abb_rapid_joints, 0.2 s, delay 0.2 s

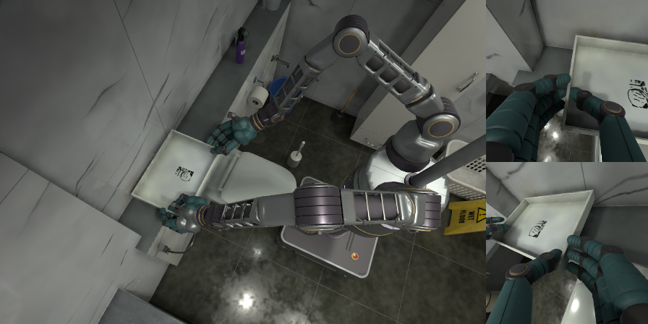R joints -9 61 -4 104 147 32 -69, 844 124 990, 62 55 -57, 41 -84 -36, 9, tips 0 -25 232, 37 13 234, 0 13 234, -37 10 233. L joints 19 46 -11 99 -20 -18 90, 872 509 996, 71 10 -70, 16 -99 2, 2, tips 0 19 231, 37 -4 231, 0 -12 234, -37 -16 235. Torso joints 236. Camera 515 681 2305, 12 -38 -92, -91 -42 5
T_ROB_R: MoveAbsJ [-9.1,61.1,-4.5,103.8,146.8,32.5,-68.8], vmax, fine, tool0;
T_ROB_R: g_MoveTo 9.2;
T_ROB_R: Set_thumb [0.0,-24.9,231.6];
T_ROB_R: Set_index [36.8,12.6,234.1];
T_ROB_R: Set_middle [0.0,12.7,234.0];
T_ROB_R: Set_ring [-36.8,10.2,233.3];
T_ROB_L: MoveAbsJ [19.4,46.4,-10.9,99.0,-20.4,-18.5,90.5], vmax, fine, tool0;
T_ROB_L: g_MoveTo 2.1;
T_ROB_L: Set_thumb [0.0,18.5,230.9];
T_ROB_L: Set_index [36.8,-4.3,230.8];
T_ROB_L: Set_middle [0.0,-11.8,233.8];
T_ROB_L: Set_ring [-36.8,-15.9,234.8];
Set_torso [236.1];

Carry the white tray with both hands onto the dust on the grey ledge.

T_ROB_R: MoveAbsJ [2.6,57.6,-3.1,105.8,131.6,34.3,-65.1], vmax, fine, tool0;
T_ROB_R: g_MoveTo 0.0;
T_ROB_R: Set_thumb [0.0,-7.1,224.4];
T_ROB_R: Set_index [36.9,4.0,230.7];
T_ROB_R: Set_middle [0.0,3.7,230.5];
T_ROB_R: Set_ring [-36.9,5.0,231.6];
T_ROB_L: MoveAbsJ [4.6,48.8,-19.0,105.4,-6.8,-24.8,88.6], vmax, fine, tool0;
T_ROB_L: g_MoveTo 0.0;
T_ROB_L: Set_thumb [0.0,2.6,223.9];
T_ROB_L: Set_index [36.9,-4.4,230.8];
T_ROB_L: Set_middle [0.0,-2.9,230.0];
T_ROB_L: Set_ring [-36.9,-3.1,230.0];
